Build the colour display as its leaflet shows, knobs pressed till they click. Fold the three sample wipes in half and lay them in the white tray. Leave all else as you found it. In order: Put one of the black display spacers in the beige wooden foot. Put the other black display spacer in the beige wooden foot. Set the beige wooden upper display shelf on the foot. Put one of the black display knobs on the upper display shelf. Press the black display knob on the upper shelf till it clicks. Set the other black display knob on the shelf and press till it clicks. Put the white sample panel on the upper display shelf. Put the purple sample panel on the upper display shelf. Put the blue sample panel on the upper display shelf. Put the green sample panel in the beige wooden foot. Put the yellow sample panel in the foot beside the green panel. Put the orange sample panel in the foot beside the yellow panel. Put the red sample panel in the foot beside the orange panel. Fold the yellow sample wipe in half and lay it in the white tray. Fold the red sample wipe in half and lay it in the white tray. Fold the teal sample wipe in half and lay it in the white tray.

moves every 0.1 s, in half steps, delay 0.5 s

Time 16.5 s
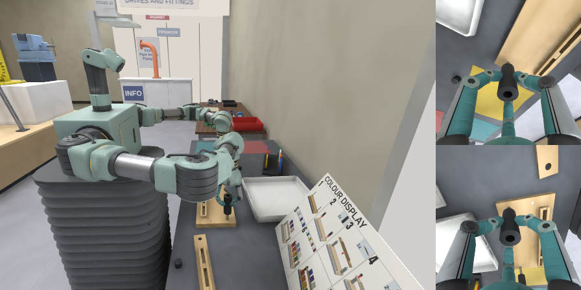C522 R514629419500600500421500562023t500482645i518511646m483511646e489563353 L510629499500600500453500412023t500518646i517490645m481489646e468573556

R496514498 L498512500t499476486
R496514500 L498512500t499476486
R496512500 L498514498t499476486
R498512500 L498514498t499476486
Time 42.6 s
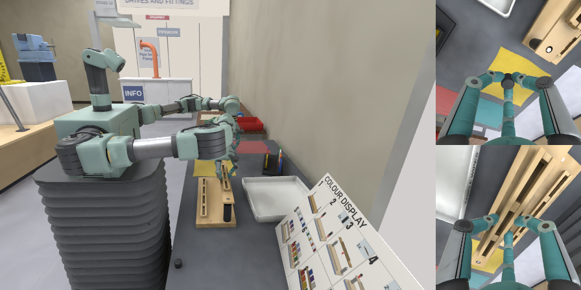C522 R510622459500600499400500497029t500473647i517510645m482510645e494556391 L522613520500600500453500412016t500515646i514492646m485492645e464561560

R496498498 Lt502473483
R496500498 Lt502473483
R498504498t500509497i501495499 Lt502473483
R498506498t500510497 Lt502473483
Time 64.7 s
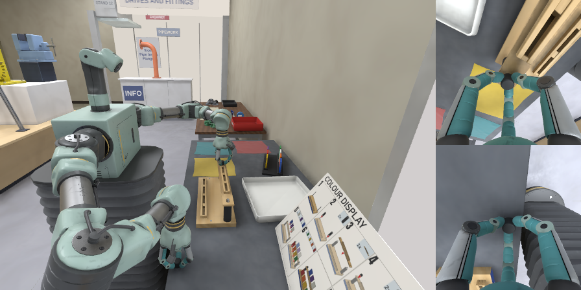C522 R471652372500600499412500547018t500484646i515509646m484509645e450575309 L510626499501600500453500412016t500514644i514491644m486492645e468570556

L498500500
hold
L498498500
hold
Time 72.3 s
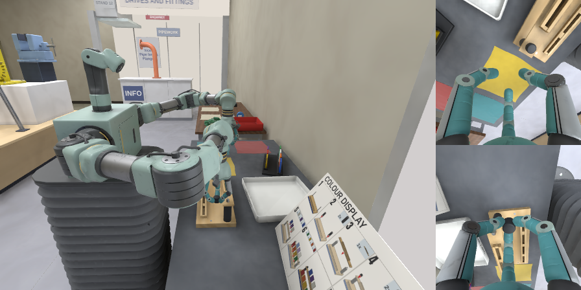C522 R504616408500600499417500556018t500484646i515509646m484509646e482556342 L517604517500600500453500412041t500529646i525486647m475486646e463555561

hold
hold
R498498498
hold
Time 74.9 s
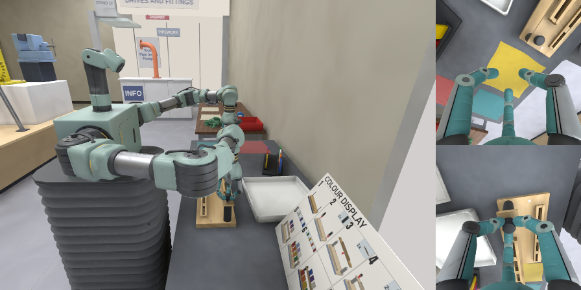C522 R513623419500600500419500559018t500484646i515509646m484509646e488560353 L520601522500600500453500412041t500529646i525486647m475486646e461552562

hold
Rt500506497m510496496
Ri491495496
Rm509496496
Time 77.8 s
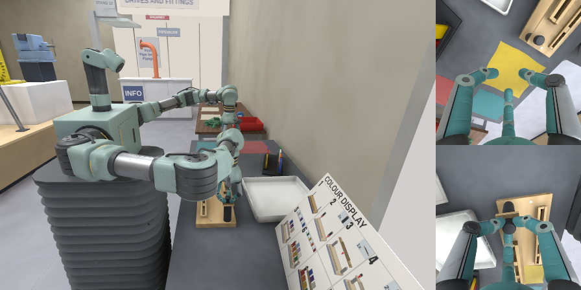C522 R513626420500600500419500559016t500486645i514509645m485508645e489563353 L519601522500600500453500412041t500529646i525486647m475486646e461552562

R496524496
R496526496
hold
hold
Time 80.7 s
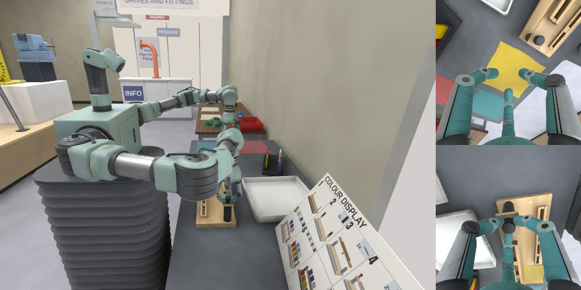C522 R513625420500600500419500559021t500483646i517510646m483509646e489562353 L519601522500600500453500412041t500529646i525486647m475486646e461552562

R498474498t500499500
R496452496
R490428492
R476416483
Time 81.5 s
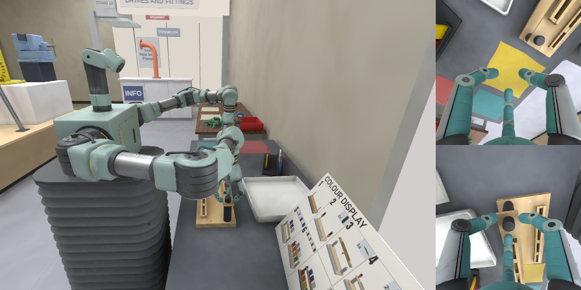C522 R513623419500600500419500559044t500470646i525515647m474515646e488560353 L520601522500600500453500412041t500529646i525486647m475486646e461552562

R429452454
R439458462 L498498498
R451468469
R465476479
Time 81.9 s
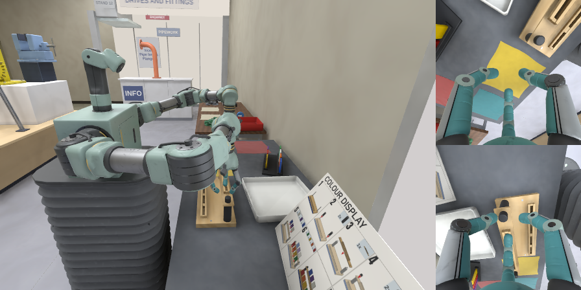C522 R507609415500600501419500559044t500470646i526515647m474515646e484552346 L520601522500600500453500412041t500529646i525486647m475486646e461552562

R478486487
hold
hold
hold
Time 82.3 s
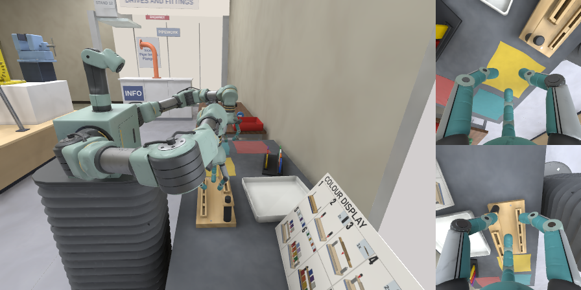C522 R497602409501600501419500559044t500470646i526515647m474515646e480549340 L519600522500600500453500412041t500529646i525486647m475486646e461552562

hold
B499501499
B498503495
B495505488
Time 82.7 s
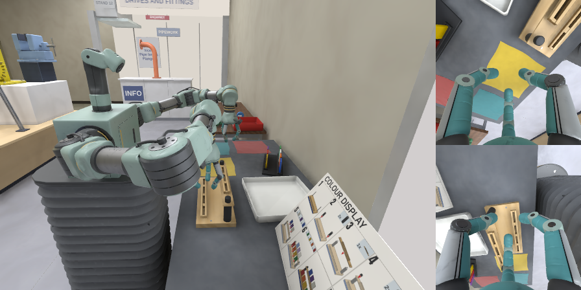C522 R493600406500600501419500559044t500470646i526515647m474515646e478547337 L520601522500600500453500412041t500529646i525486647m475486646e462552562

B491509480
B488512473
B486515467
B483518461
B480522454
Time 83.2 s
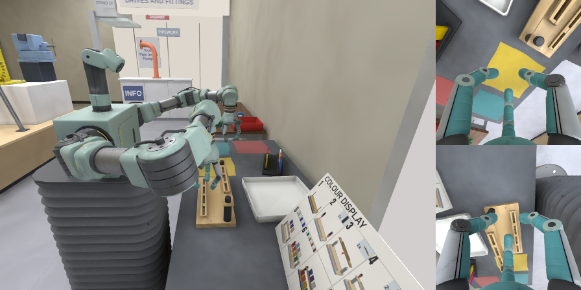C522 R492600406500600501420500560044t500470646i526515647m474515646e477547337 L520601521500600500452500412041t500529646i525486647m475486646e462552562

B478525448
B476527443
B474529438
B473532433
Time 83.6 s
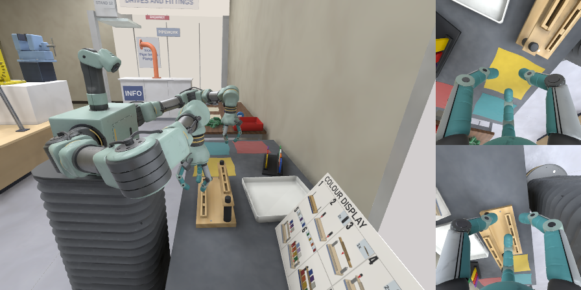C522 R483599403500600501425500566044t500470646i526515647m474515646e464547336 L521600516500600500445500417041t500529646i525486647m475486646e466552561

B471534429
B469536426
B468537423
B467539420
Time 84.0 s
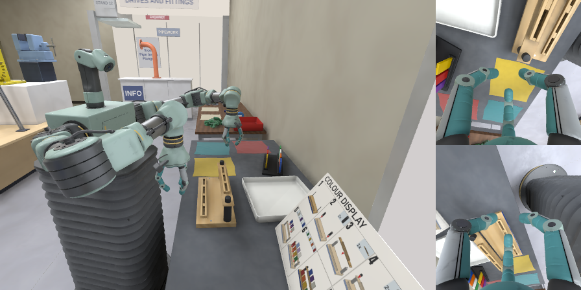C522 R466600399500600501437500577044t500470646i526515647m474515646e438547336 L521601505500600500432500426041t500529646i525486647m475486646e474552559

B466540417
B466540415
B466541415
B465541415
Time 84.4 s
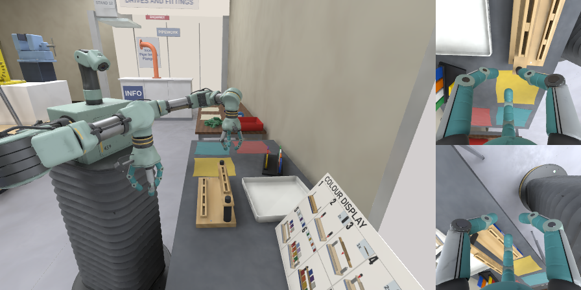C522 R443600399500600501455500589044t500470646i526515647m474515646e403547343 L520601490500600500418500443041t500529646i525486647m475486646e485552553

B465541415
B466541416
B466540417
B467539419
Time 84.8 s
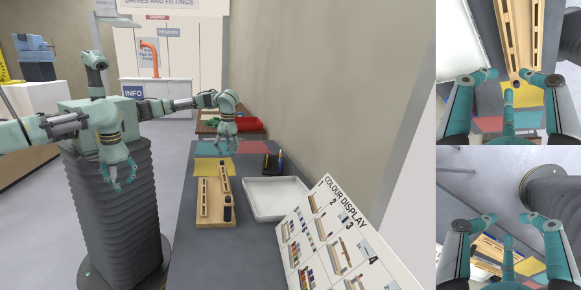C522 R413599407501600501482500598044t500470646i526515647m474515646e356547367 L512600473500600500405500468041t500529646i525486647m475486646e498552541

B468538421
B469536425
B470534428
B472532432
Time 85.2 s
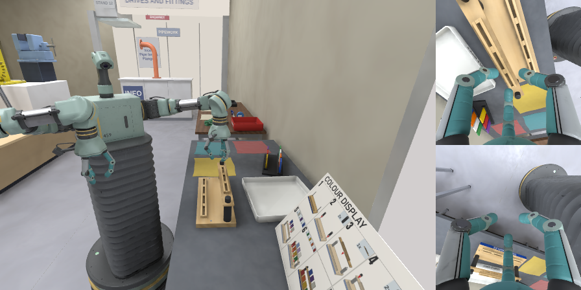C522 R393599418501600500504500600044t500470646i526515647m474515646e331547388 L504600461500600500401500490041t500529646i525486647m475486646e504552532

B474530437
B476528442
B478525447
B480522453
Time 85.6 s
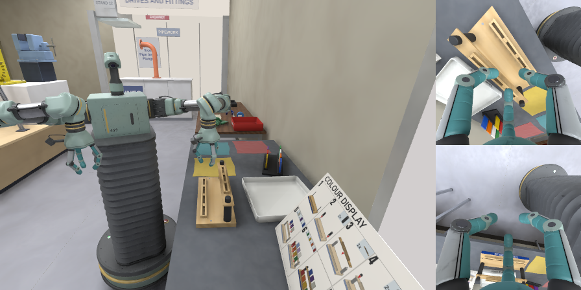C522 R374599435501600500527500596044t500470646i526515647m474515646e307547420 L492601451500600500401500513041t500529646i525486647m475486646e508552520

B482519460
B485516466
B488513472
B491510478
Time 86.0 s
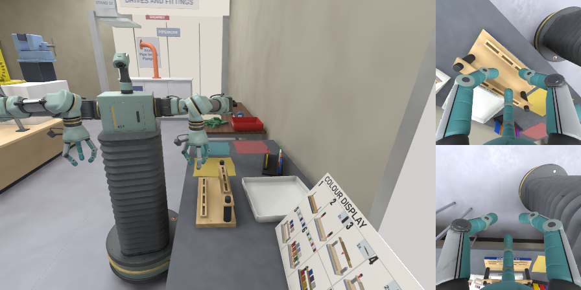C522 R362599451501600500544500590044t500470646i526515647m474515646e293547450 L481601445500600500405500531041t500529646i525486647m475486646e510552509

B494506485
B497503493
B499506499
B500517500
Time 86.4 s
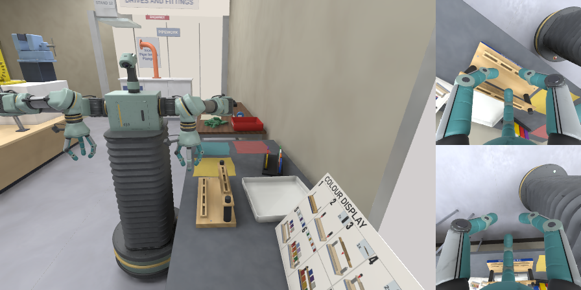C522 R356599463501600500555500584044t500470646i526515647m474515646e287547474 L474601442500600500410500543041t500529646i525486647m475486646e510552501

B500531500
B500540500
B500540500
B500530500
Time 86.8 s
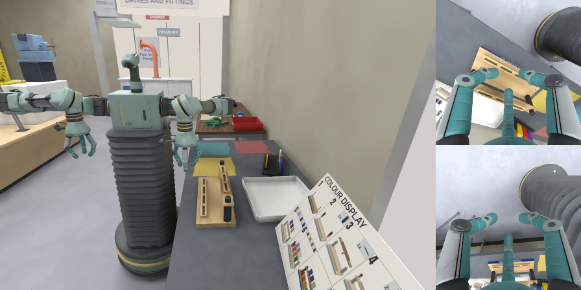C522 R355600466501600500557500582044t500470646i526515647m474515646e286547479 L472601441500600500411500545041t500529646i525486647m475486646e510552500

B500514500
hold
hold
hold
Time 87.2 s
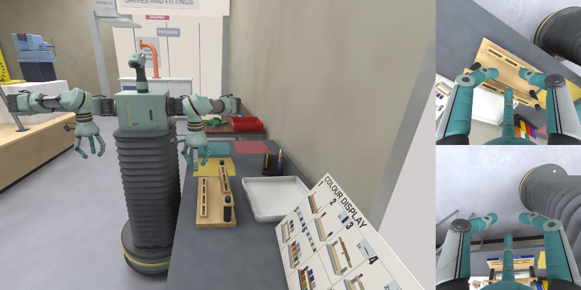C522 R368600466501600500557500582044t500470646i526515647m474515646e298547479 L485601442500600500411500545041t500529646i525486647m475486646e521552501

hold
L518504505500500502500
hold
hold
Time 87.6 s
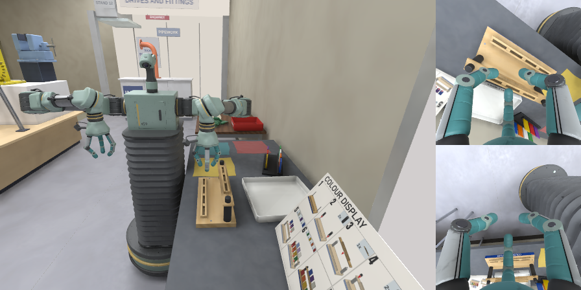C522 R374600466501600500557500582044t500470646i526515647m474515646e304547480 L491601442500600500411500545041t500529646i525486647m475486646e529552500

hold
hold
L496496502
hold
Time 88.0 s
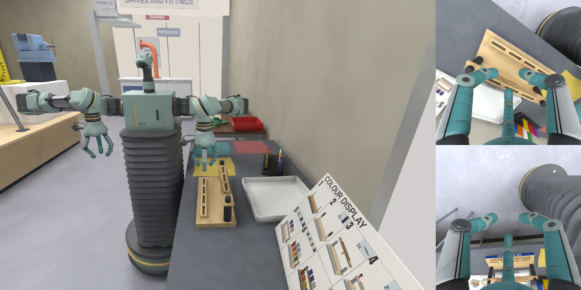C522 R374599467501600500557500582044t500470646i526515647m474515646e305547480 L491601442500600500411500545041t500529646i525486647m475486646e529552501

hold
E502500
E516501
E543502
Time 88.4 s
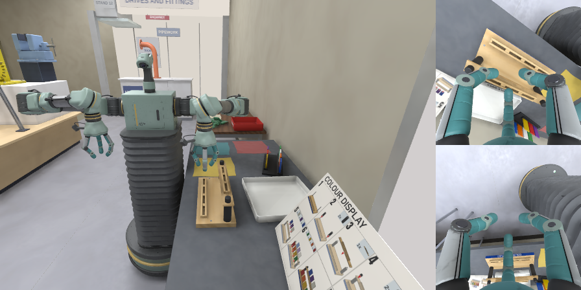C522 R374600466501600500557500582044t500470646i526515647m474515646e305547480 L490601442500600500411500546041t500529646i525486647m475486646e529552501

E577503
E609504
E633505
E644506
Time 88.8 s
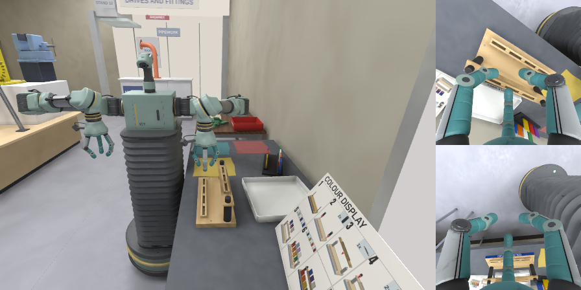C522 R374599466501600500557500582044t500470646i526515647m474515646e305547480 L491601442500600500411500546041t500529646i525486647m475486646e529552501

E642506
E628505
E601504
E566502
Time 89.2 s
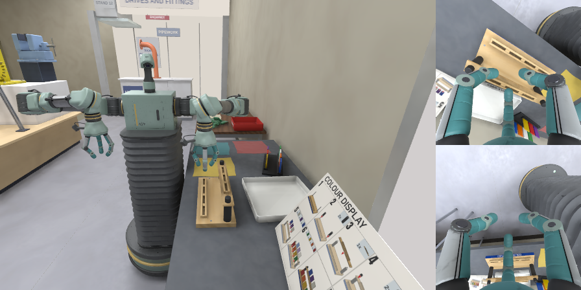C522 R374600466501600500557500582044t500470646i526515647m474515646e305547480 L490601442500600500411500545041t500529646i525486647m475486646e529552501

hold
hold
hold
hold
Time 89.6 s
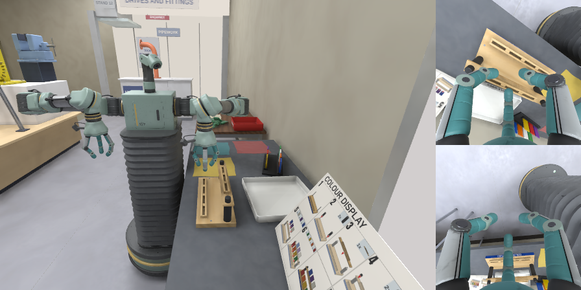C522 R374600467501600500557500582044t500470646i526515647m474515646e305547480 L490601442500600500411500545041t500529646i525486647m475486646e529552501

hold
hold
L507498510500492500500t500499500i498501500m501500500
L515498519500484500500t500498500i497501499m502501500
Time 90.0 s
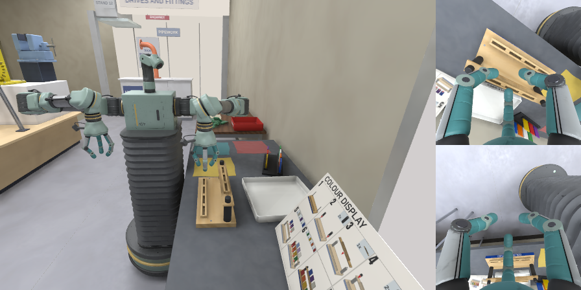C522 R374600466501600500557500582044t500470646i526515647m474515646e305547480 L490601442500600500411500545041t500529646i525486647m475486646e529552501

L531498530500472500500t500494498i492504497m507504498
L542498540500464500500t500499500i498501500m501500500
L549500546500456500500t500495499i494504498m506503498
L553500549500454500500t500501501i503498501m499499501
L553500550500452500500t500497499i497502499m504502499
L555498550500452500500t500502501i504498502m497499502
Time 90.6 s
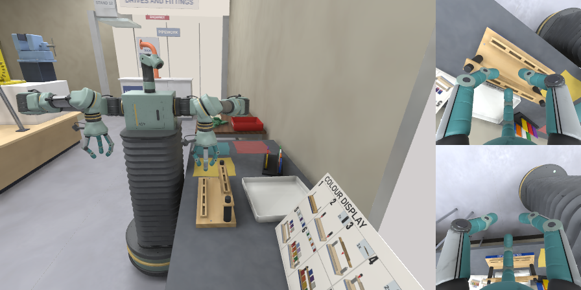C522 R374600466501600500557500582044t500470646i526515647m474515646e305547480 L491601443500600500410500543039t500528646i523487646m476486646e530552502

L558500555500452500500
L561500558500452500500
L563502562500452500500m499499500
L566502564500452500500
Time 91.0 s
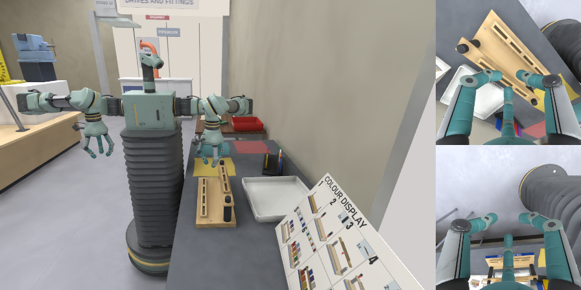C522 R374599467501600500557500582044t500470646i526515647m474515646e305547480 L500601450500600500402500519031t500524646i519489645m480488645e537554511

L567502566500452500500
L565504567502454499500
L561504562502454499500
L554502557500452500500
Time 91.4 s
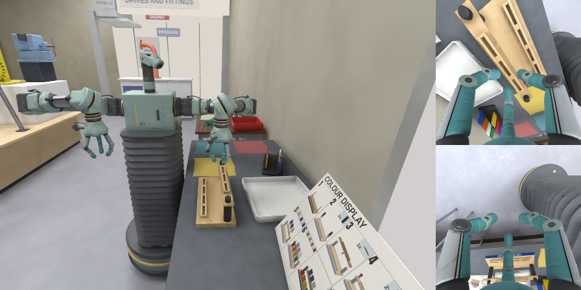C522 R374600466501600500557500582044t500470646i526515647m474515646e305547480 L508601457500600500400500496034t500526647i522488647m478488647e542556518

L550502552500452500500
L546502549500452500500
L545504550500452500500
L545504550500452500500
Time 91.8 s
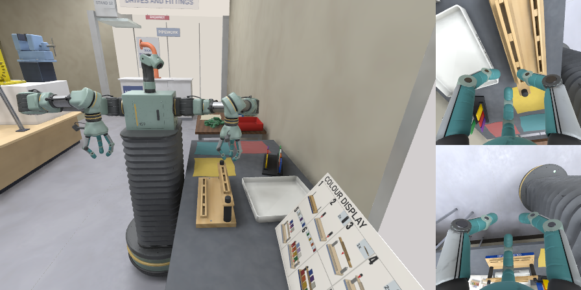C522 R374599467501600500557500582044t500470646i526515647m474515646e305547480 L519602467500600499405500470035t500526647i522488647m478487646e547558531

L545504552500452500500
L548504553500454500500
L552504558502454499500
L556504560502452499500
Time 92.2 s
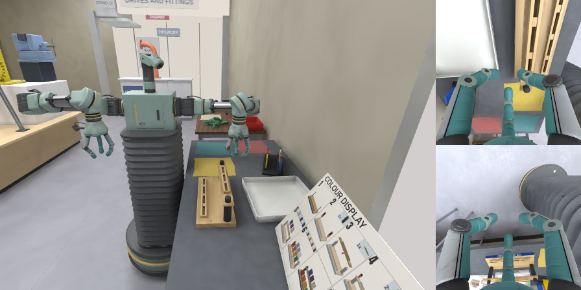C522 R374599467501600500557500582044t500470646i526515647m474515646e305547480 L528603476500600500416499446035t500526647i522488647m478487646e550560541

L557506562500452500500
L557506562500452500500
L557506564500452500500
L557506564500452500500
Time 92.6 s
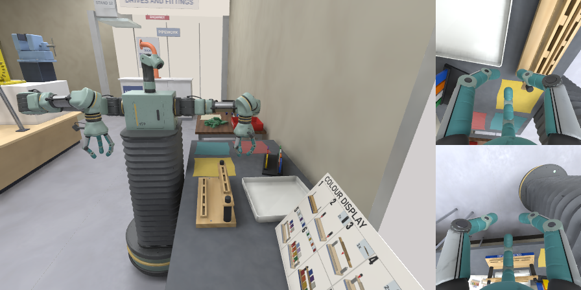C522 R374599467501600500557500582044t500470646i526515647m474515646e305547480 L535604483500600499433499426035t500526647i522488647m478487646e552562550

L554506561500452500500
L550504557502452499500
L548504553501454497500
L547504551501454497500
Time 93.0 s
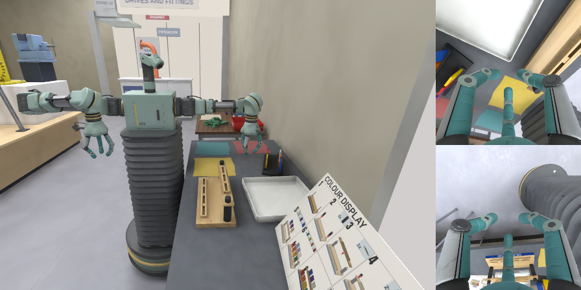C522 R374599467501600500557500582044t500470646i526515647m474515646e305547480 L545606494499600500457499410035t500526647i522488647m478487646e553564564

L545504552500452500500
L546506554500452500500e492512536
L549506555500452500500e491516539
L550508558500452500500
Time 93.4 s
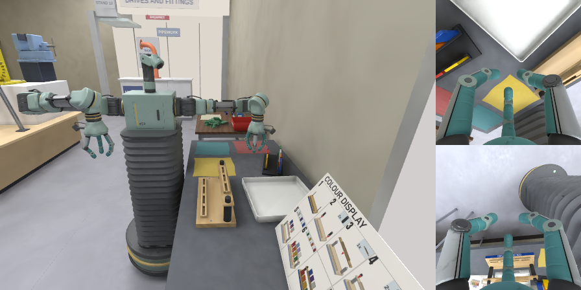C522 R374599467501600500557500582044t500470646i526515647m474515646e305547480 L553607502499600500479499402035t500526647i522487647m478487646e552565571

L557508564500452500500
L563510571500452500500
L568512577500452500500
L568514579499454498500
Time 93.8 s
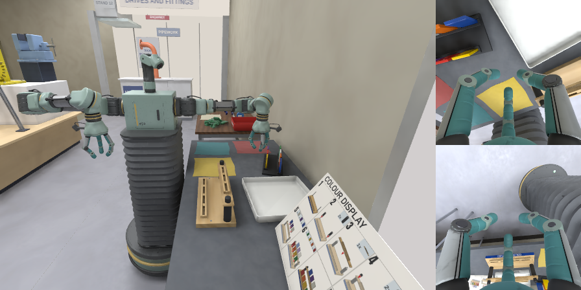C522 R374600467501600500557500582044t500470646i526515647m474515646e305547480 L561608510500600500505500400035t500526647i522487647m478487646e551566578

L567514580501454497500
L567514580502452499500
L562514575500452500500
L561514571500452500500
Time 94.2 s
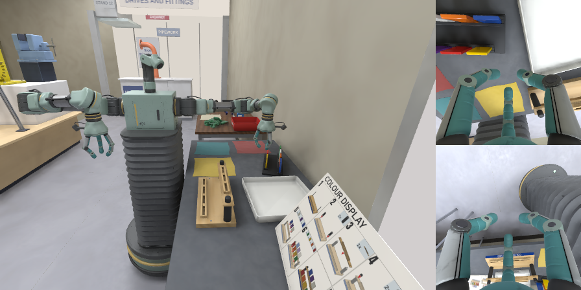C522 R374599467501600500557500582044t500470646i526515647m474515646e305547480 L570610520499600500531500405035t500526647i522487647m478487646e549569585

L557514569500454500500
L555512568501454497500
L550512563501452497500e498492510
L547512560501452497500
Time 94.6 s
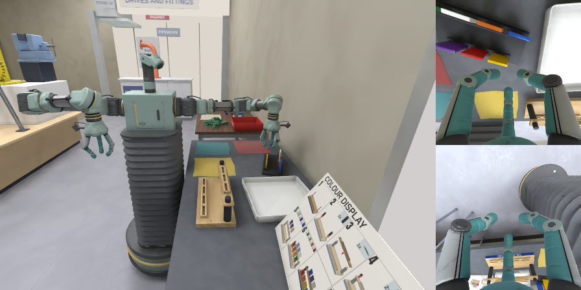C522 R374599467501600500557500582044t500470646i526515647m474515646e305547480 L581613532500600500554500416035t500526647i522487647m478487646e547569592

L546516558500452500500
L544522555500454500500
L542532549500458500500
L533538540500462500500
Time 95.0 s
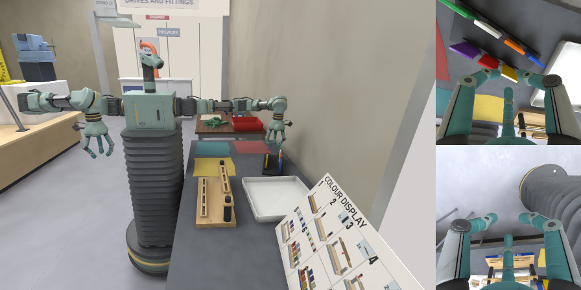C522 R374599467501600500557500582044t500470646i526515647m474515646e305547480 L591616543499600500574500433035t500526647i522487647m478487646e546570595

L525536531499470498500
L516528521499476498500
hold
L503506507
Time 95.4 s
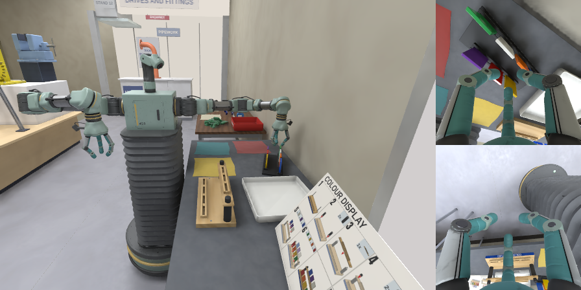C522 R374599467501600500557500582044t500470646i526515647m474515646e305547480 L599619552500600500589500455035t500526647i522487647m478487646e545570597

hold
hold
hold
L498502501t500497500i498501500m502501500
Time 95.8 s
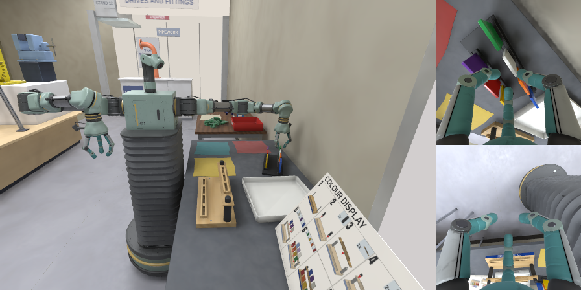C522 R374600467501600500557500582044t500470646i526515647m474515646e305547480 L604625557500600500596500472035t500526647i522487647m478487646e545572596

L500510500t500496499i495503498m504503499
L502518499502502499500t500498500i498501500m502501500
L504526498t500496499i495503498m505503498e506520484
L504532498t500500501i501499501m500500501
L503534501
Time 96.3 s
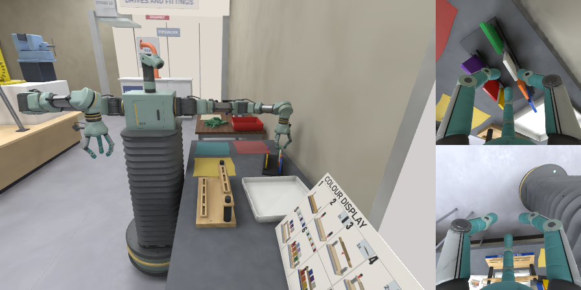C522 R374600467501600500557500582044t500470646i526515647m474515646e305547480 L605626558500600499597500475035t500526647i522487647m478487646e545573596

L501532502m498499501
L499528503t500501500
L497522503
L497516503
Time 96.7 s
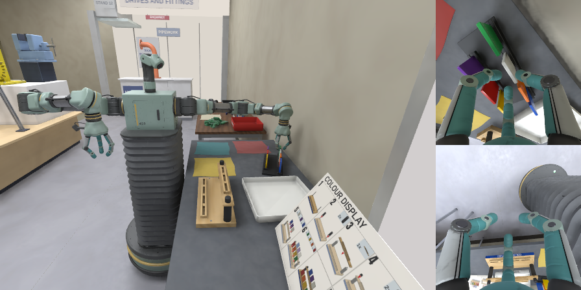C522 R374599467501600500557500582044t500470646i526515647m474515646e305547480 L605629558500600500597500474027t500522646i518489646m481489646e545574595

hold
L498502501
hold
hold
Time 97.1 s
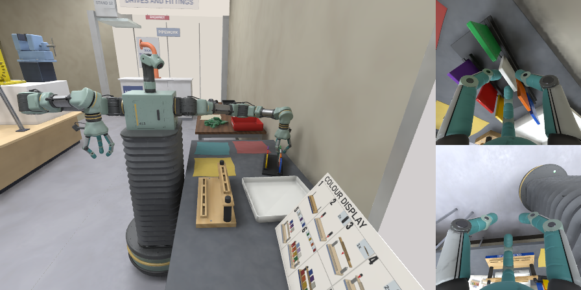C522 R374599467501600500557500582044t500470646i526515647m474515646e305547480 L606634557500600500597500474029t500523647i520489647m480489647e545578594

hold
Lt500491500i492505500m507504500
Lt500495499i497502499m503501499
Lt500494498i492504497m507504497
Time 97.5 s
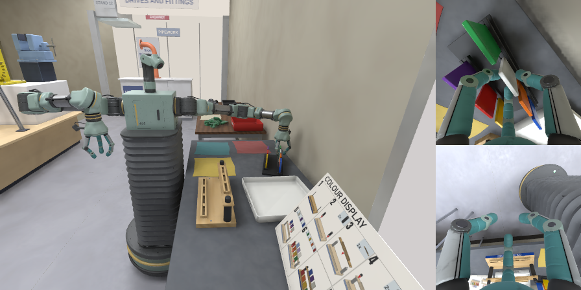C522 R374599467501600500557500582044t500470646i526515647m474515646e305547480 L606637558500600500597500474030t500523647i520489647m480489647e545579594

Lt500495500i495503500m504502500
Lt500497501i497502501m502501501
Lt500499501i498502501m502501501
Lt500502500i502500500m503502500
Lt500497499i497502499m502501499
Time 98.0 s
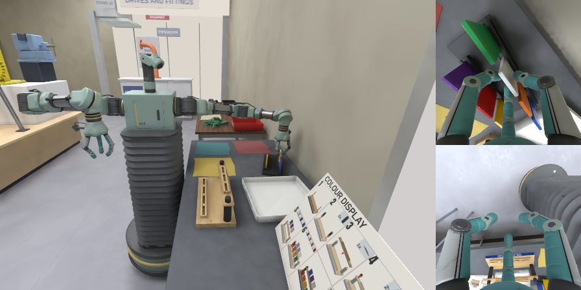C522 R374599467501600500557500582044t500470646i526515647m474515646e305547480 L606637557500600500597500474019t500517646i515491646m484491646e545579594

Lt500492497i492505496m507504496
Lt500488495i486508492m511507493
Lt500488494i486509491m512508492
Lt500487494i490509493m509508494
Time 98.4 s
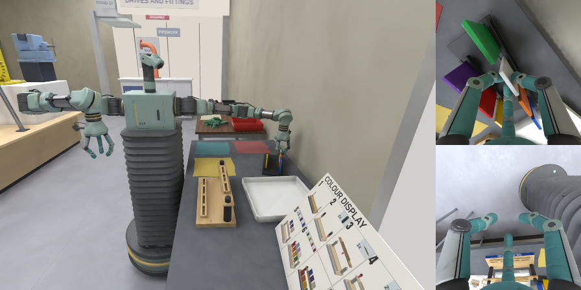C522 R374599467501600500557500582044t500470646i526515647m474515646e305547480 L606637557500600500597500474013t500515647i512493647m487492646e545579594

Li492509494
Lm507508495
hold
hold
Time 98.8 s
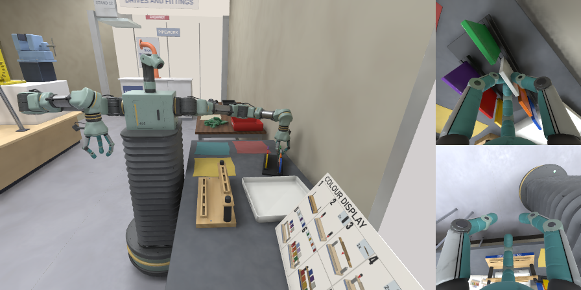C522 R374600467501600500557500582044t500470646i526515647m474515646e305547480 L606637557500600500597500474006t500513646i508494645m492493644e545579594

hold
Li493510494m507509495
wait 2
L496490502
L496482502t500487493i494510495m506509495
L498472501
L498462501
L498436501
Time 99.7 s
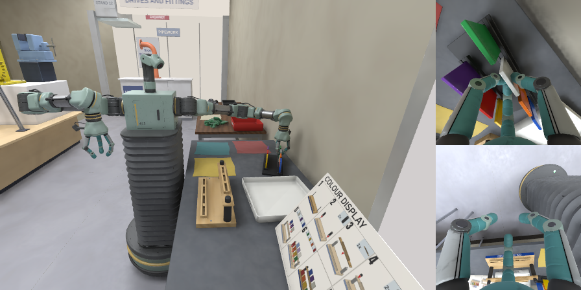C522 R374599467501600500557500582044t500470646i526515647m474515646e305547480 L606637557500600500597500474005t500513647i506494645m493494644e545579594

L499410503
L497388503t500486493i494511495m505509496
L496380502
L490380493
